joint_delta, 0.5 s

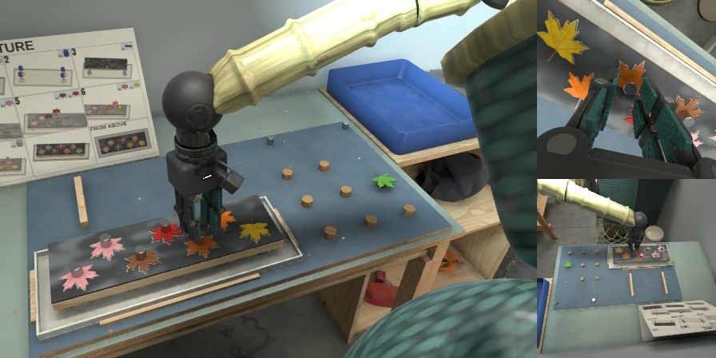R joints 129 21 64 117 120 66 -110, 568 65 107, 0 1 -100, -19 98 1, 28. Torso joints 483. Camera 26 230 649, 69 -37 -62, -44 -89 4

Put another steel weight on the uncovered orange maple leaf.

R485569469442487541382506
